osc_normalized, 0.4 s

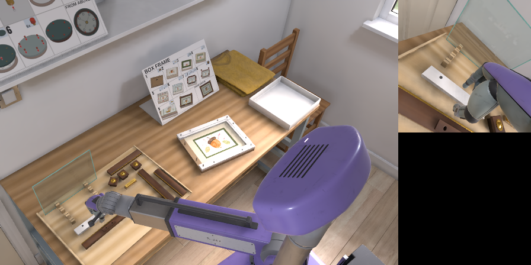R 645 351 40, 0 0 -100, 98 19 0, 21, tips 15 20 122, 15 75 123, 6 36 87, -9 32 79, -19 33 71. Base. Camera -173 553 1390, 52 -44 -73, -60 -80 6

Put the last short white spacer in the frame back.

[0.062, -0.282, 0.074, 0.000, 0.000, 0.000, 0.55, 0.000, 0.000, 0.000, 0.000, 0.000, 0.000, 0.000, 0.000, 0.000, 0.000, 0.000, 0.000, 0.000, 0.000, 0.000, 0.000, 0.000, 0.000]
